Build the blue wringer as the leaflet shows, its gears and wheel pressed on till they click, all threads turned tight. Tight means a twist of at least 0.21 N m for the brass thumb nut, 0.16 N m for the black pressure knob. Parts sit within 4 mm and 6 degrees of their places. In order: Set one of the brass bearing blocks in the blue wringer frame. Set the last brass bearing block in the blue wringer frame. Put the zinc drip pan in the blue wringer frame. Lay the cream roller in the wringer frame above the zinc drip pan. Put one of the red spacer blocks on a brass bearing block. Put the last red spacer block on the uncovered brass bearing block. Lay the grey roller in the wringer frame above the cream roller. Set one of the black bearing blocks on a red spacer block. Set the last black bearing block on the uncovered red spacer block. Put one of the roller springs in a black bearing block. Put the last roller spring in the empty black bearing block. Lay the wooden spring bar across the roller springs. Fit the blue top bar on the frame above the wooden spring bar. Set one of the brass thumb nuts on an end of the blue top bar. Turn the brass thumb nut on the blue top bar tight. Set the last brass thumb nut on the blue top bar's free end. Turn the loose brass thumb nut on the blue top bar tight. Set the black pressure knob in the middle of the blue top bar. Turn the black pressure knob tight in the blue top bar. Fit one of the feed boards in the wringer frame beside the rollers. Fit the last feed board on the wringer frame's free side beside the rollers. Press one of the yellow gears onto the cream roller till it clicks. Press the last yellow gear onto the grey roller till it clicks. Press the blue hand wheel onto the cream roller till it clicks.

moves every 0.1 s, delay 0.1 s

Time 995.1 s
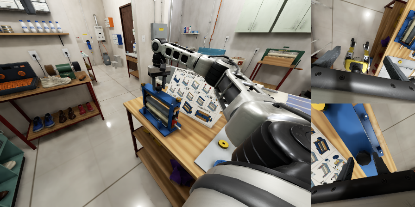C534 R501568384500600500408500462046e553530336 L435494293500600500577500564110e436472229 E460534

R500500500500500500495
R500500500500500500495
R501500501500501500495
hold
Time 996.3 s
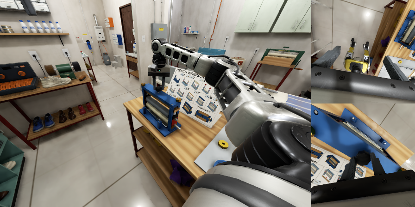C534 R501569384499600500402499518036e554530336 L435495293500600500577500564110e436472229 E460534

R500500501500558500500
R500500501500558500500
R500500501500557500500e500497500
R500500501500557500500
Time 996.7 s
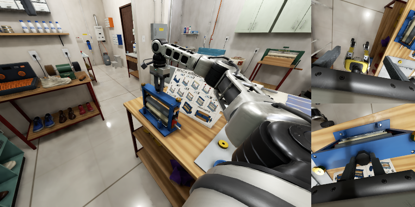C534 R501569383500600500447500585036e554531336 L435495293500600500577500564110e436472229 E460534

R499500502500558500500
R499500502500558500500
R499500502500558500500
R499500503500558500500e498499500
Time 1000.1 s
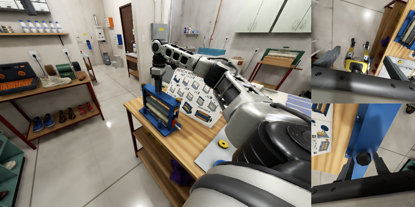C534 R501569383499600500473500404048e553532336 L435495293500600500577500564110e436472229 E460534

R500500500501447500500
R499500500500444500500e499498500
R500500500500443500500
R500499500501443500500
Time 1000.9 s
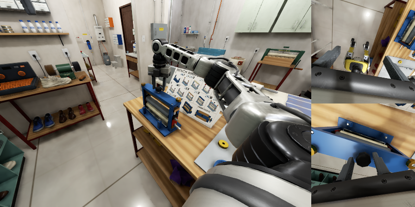C534 R501569384499600500596501472048e554532336 L436495293500600500577500564110e436472229 E460534

R500500500501444500500
R500500500500443500500
R500500500500443500500
R500500500501443500500e500498500
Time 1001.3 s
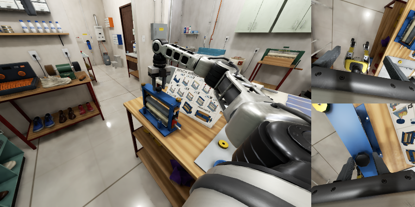C534 R501569384498600500586501552048e554532336 L436495293500600500577500564110e436472229 E460534

R500500500501443500500
R500500500501443500500
R500500500500444500500e499498500
R500500500500444500500
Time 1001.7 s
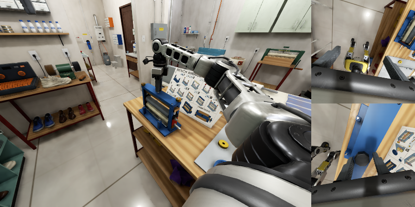C534 R501568384499600500519500598048e554532336 L435494293500600500577500564110e436472229 E460534

R500499500501443500500
R500500500501443500500
R500500500501443500500e499498501
R500501500500443500500
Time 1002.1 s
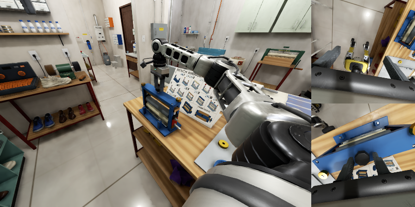C534 R501568384499600500441500581048e553531336 L435494293500600500577500564110e436472229 E460534

R500500500500443500500
R500500500501444500500
R500500500501447500500e502498499
R500500500500454500500
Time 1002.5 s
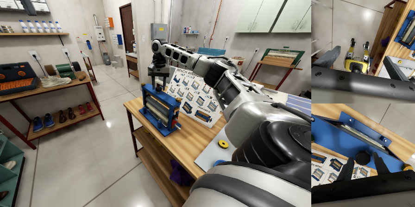C534 R501569384500600500401500511048e553531336 L436495293500600500577500564110e436472229 E460534

R500500500500467500500
R500500500500483500500
hold
hold
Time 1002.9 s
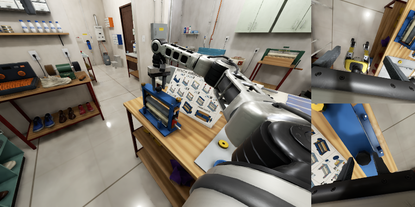C534 R501569384500600500407500462048e553531336 L435495293500600500577500564110e436472229 E460534

R500500500500500500495
hold
R500500500500500500495
hold
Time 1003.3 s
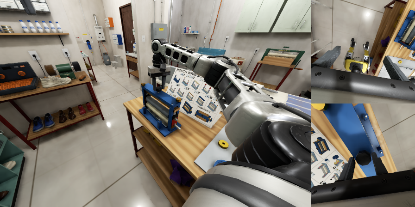C534 R501569384500600500408500461043e553531336 L435495293500600500577500564110e436472229 E460534

R501500500500501500495
hold
hold
R501500501500500500495
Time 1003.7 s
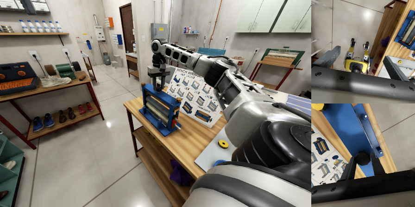C534 R501569383500600500408500462036e553531336 L435495293500600500577500564110e436472229 E460534

R501500501500505500500
R501500501500519500500
R501500500500535500500
R501500500500547500500
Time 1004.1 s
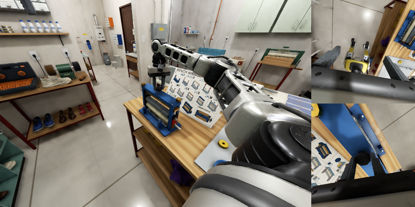C534 R501569384500600500402500479036e553531336 L435495293500600500577500564110e436472229 E460534

R501500500500554500500e501498500
R501500500499556500500
R500500500499557500500
R500500501500557500500
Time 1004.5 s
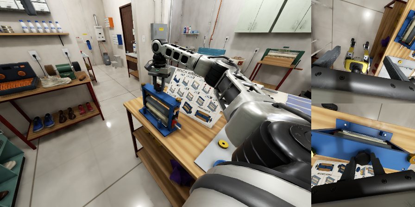C534 R501569383499600499416500554036e554531336 L435495293500600500577500564110e436472229 E460534

R500500501500557500500e499499501
R499500501499557500500
R499500501499557500500
R499500502499557500500
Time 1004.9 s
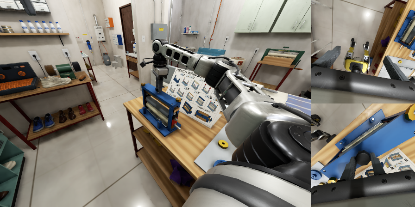C534 R501569383499600500483500599036e554531336 L435495293500600500577500564110e436472229 E460534

R499500502499557500500e499498500
R499500502499557500500
R499500503499557500500
R499500503500557501500
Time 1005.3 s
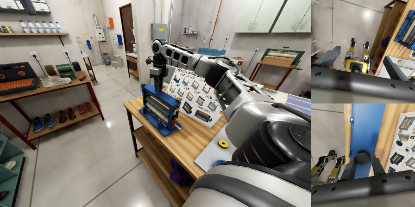C534 R502569383499600500561501579036e554531337 L435495293500600500577500564110e436472229 E460534

R499500503500557501500
R499500504500557501500e500497500
R500500504501557501500
R500500504501557500500
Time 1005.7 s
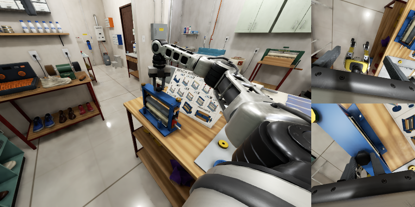C534 R501569383499600499600501508036e553532337 L436495293500600500577500564110e436472229 E460534

R500500504501557500500
R501500504501557500500
R501500504501557500500
R502500504501558499500e500497500
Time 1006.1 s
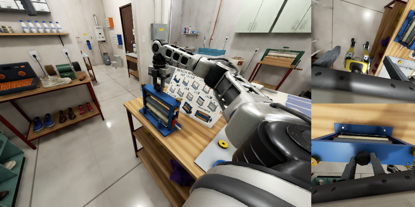C534 R501569383499600500574501432036e554533337 L435495293500600500577500564110e436472229 E460534

R502500504500558499500
R502500503500557499500
R502500503500554499500
R502500503500547499500
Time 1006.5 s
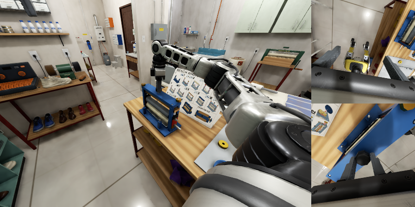C534 R501569383499600500500500400036e554533337 L435495293500600500577500564110e436472229 E460534

R502500502499535499500
R502500502499518500500
hold
hold
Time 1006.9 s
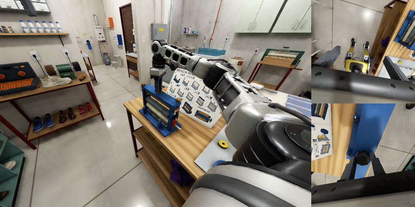C534 R501569383499600500460500408036e553533337 L435495293500600500577500564110e436472229 E460534

R500500500500500500500
hold
hold
hold
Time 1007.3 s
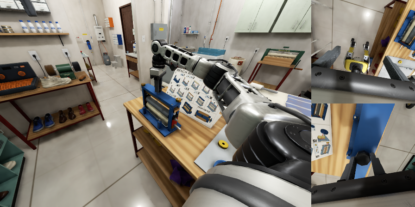C534 R501569383499600501460500409036e553533336 L435495293500600500577500564110e436472228 E460534

R501500501500500500512
hold
hold
hold
R499500499500499500500
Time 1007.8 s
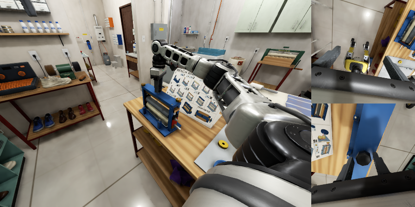C534 R501569383499600501459500409048e553533336 L435495293500600500577500564110e435472228 E460534

R500500500500490500500
R501500501500477500500
R502500501500463500500
R501500500500451500500
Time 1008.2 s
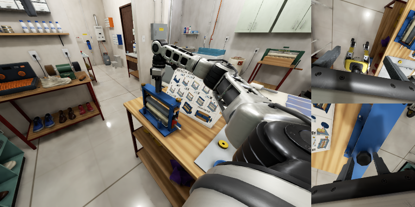C534 R501569384499600500481500402048e553533336 L435495293500600500577500564110e436472228 E460534

R500500500500445499500
R500500500501444499500e500497500
R500500500501444500500
R500499500500443500500
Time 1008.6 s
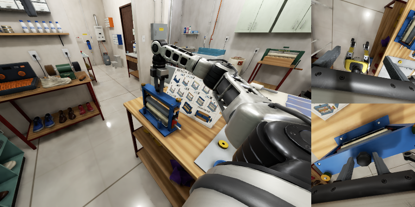C534 R501570384500600501557501417048e553533336 L436495293500600500577500564110e436472228 E460534

R500500500500443500500
R500500500500443500500
R500500500500443500500e500496500
R500500500500443500500
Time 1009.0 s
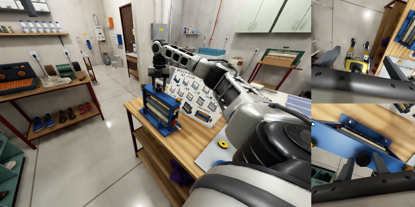C534 R501569384499600500599501486048e553533336 L436495293500600500577500564110e435472228 E460534

R500500500501444500500
R500500500501444500500
R500500500500443500500
R500500500500443500500
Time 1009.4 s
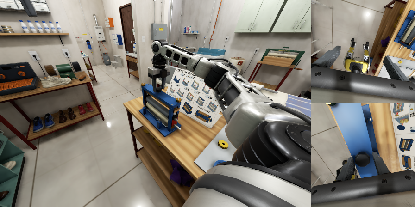C534 R501569384499600501577500564048e554533336 L435495293500600500577500564110e435472228 E460534

R499500500501443500500e500497500
R500500500501443500500
R500499500501443500500
R500500500500444499500
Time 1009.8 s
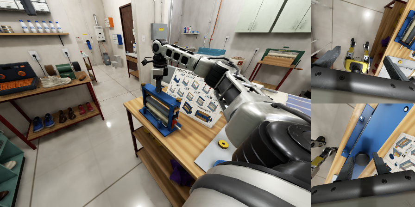C534 R501569384499600501505500600048e554532336 L435495293500600500577500564110e436472229 E460534

R500500500500444499500
R500501500500443500500e500496500
R500500500501443500500
R500500500501443500500
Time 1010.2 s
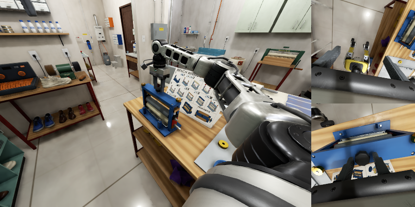C534 R501569384499600500429500571048e553532336 L436495293500600500577500564110e436472229 E460534

R500500500500443500500
R500500500500444500500
R500500500500449500500
R500500500501457500500
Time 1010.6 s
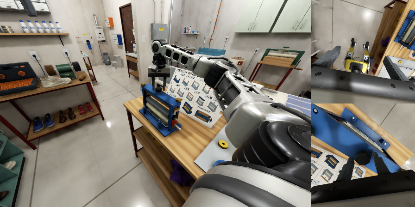C534 R501569383499600500400499497048e553532336 L436495293500600500577500564110e436472228 E460534

R500500500501472500500
R500500500500487500500
hold
R500500500500500500495
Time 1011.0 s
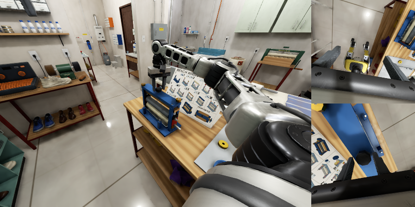C534 R501569384499600500407499463048e553532336 L435495293500600500577500564110e436472229 E460534

hold
R500500500500501500495
Re500495500
R501500501500500500495
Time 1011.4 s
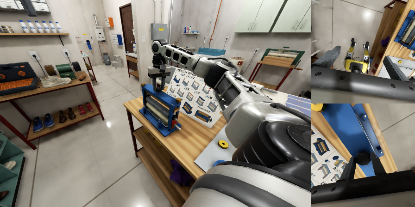C534 R501569383499600500407499464038e553532336 L435495293500600500577500564110e436472229 E460534

hold
hold
R501500501500509500495
R501500501500523500500
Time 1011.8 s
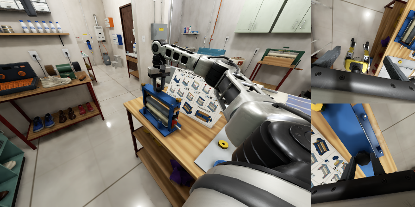C534 R501569383499600500407499464036e554531336 L435495293500600500577500564110e436472229 E460534

R501500501500537500500
R501500501500549500500
R501500501500555500500
R500500501500557500500
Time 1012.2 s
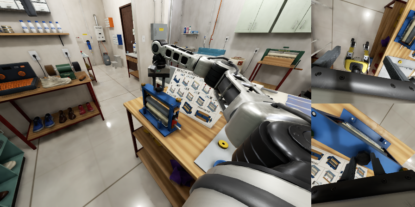C534 R501570384499600500402499521036e554532336 L435495293500600500577500564110e436472229 E460534

R500500501500558500500e501500499
R500500501500558501500
R500500501500558501500
R499500501500558500500
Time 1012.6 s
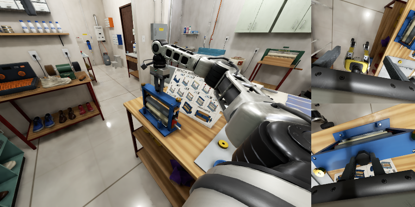C534 R501569383499600500450499586036e554532336 L435495293500600500577500564110e436472229 E460534

R499500502500557500500e499499500
R499500502500557501500
R499500502500558501500
R499500503500558501500
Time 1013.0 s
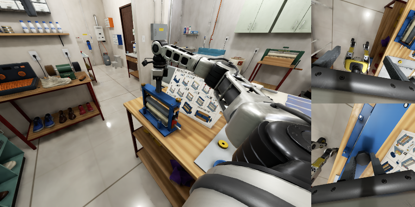C534 R501570383500600501529500596036e554532337 L436495293500600500577500564110e435472229 E460534

R499500503500558501500e498498501
R499500503500558501500
R499500504500558501500
R500500504500558501500
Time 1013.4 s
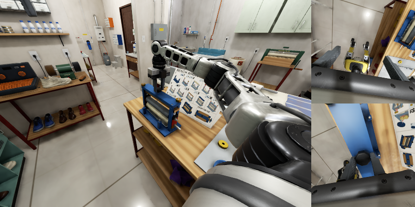C534 R501570383500600500591500543036e554533337 L436495293500600500577500564110e436472229 E460534

R500500504501558501500e502499499
R500500504501558501500
R501500504501558501500
R501500504501558500500
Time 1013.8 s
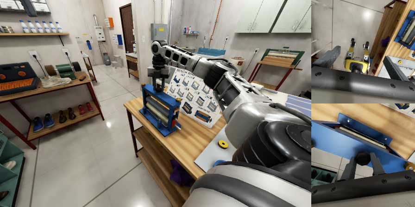C534 R501570383500600499592500462036e553533337 L436495293500600500577500564110e436472229 E460534

R501500504501558500500
R502499504501558500500e502499499
R502499503501558499500e500499500
R502499503501558499500
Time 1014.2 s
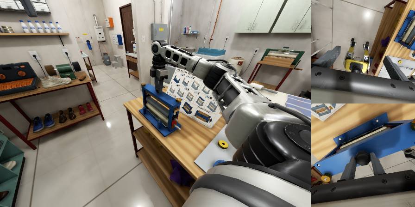C534 R501570383499600500534500406036e553534337 L435495293500600500577500564110e436472229 E460534

R502499503500552500500
R502499502500543500500e500499500
R502499502500529500500
R502499502500514500500
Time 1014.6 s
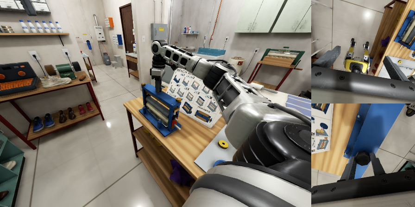C534 R501570383499600500467500405036e553534337 L435495293500600500577500564110e436472229 E460534

hold
hold
R500500500500500500500
hold
hold
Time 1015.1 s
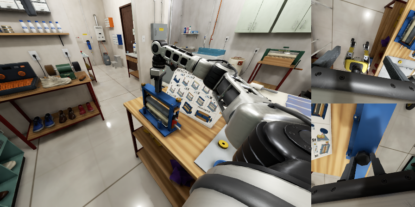C534 R501570383499600500462500408036e553534337 L436495293500600500577500564110e436472229 E460534

hold
R501500500500500500512
hold
R500500500500498500500
R500500501500487500500
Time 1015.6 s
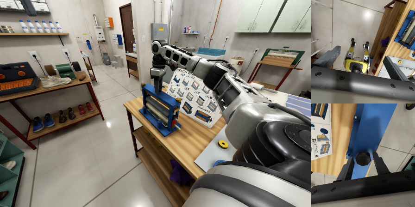C534 R501570383499600500461500408048e553534336 L435495293500600500577500564110e436472229 E460534

R501499501500473500500
R501499501501459500500
R501500501501449500500
R500500500501445500500
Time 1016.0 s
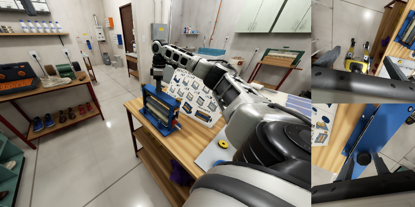C534 R501569384499600500496500400048e553534336 L435495293500600500577500564110e436472229 E460534

R500500500500444500500e501497499
R500500500500443500500
R500500500501443500500
R500500500501443500500
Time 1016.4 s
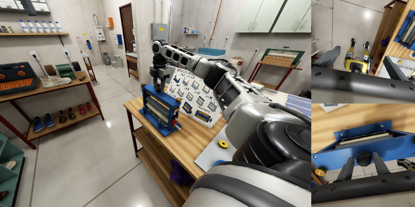C534 R501569384499600500570501429048e554533336 L435495293500600500577500564110e436472229 E460534

R500500500500443500500
R500500500500443500500e501497499
R500500500501443500500
R500500500501444500500
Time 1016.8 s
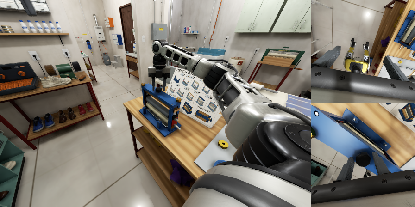C534 R501570384499600500600501505048e554533336 L436495293500600500577500564110e436472229 E460534

R500500500500444500500
R499500500500443500500
R500500500501443500500e500497500
R500500500501443500500
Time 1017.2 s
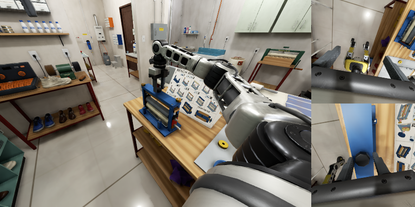C534 R501570384498600500564501577048e553533336 L436495293500600500577500564110e436472228 E460534

R500499500501443500500
R500500500500443500500
R500501500500444500500
R500501500501444500500e502497499
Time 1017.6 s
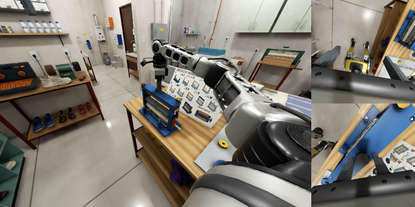C534 R501569384499600499486500599048e553532336 L435495293500600500577500564110e436472229 E460534

R500500500501443500500
R500499500501443500500
R500500500500443500500
R500500500500443500500
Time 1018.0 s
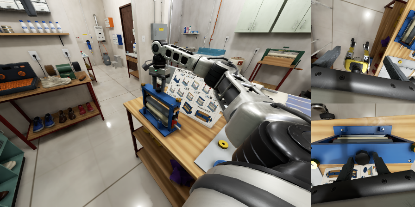C534 R501570384499600500418499557048e553532336 L436495293500600500577500564110e436472229 E460534

R500500500501445500500
R500500500501451500500e502498499
R501500500500461500500
R500500500500477500500
